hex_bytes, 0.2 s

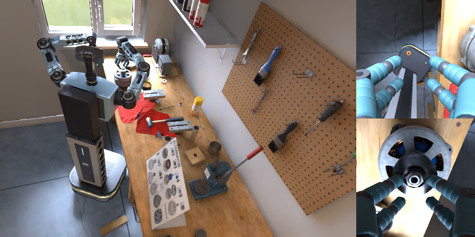R -257 1118 1548, -1 100 -1, -83 -1 -56, 30, tips 19 -24 131, 19 23 131, -19 23 131, -19 -23 131. L -456 1081 1471, -1 100 2, 96 0 29, 36, tips 19 26 131, 19 -26 131, -19 -26 131, -19 25 131. Base. Camera 1281, 14 72 68, 98 -19 0

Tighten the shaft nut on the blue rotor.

81586D7FB81B7FE266BB8800800800800800800800800800800800800800800800800800800AD9800800800800800800800800800800800800800800800
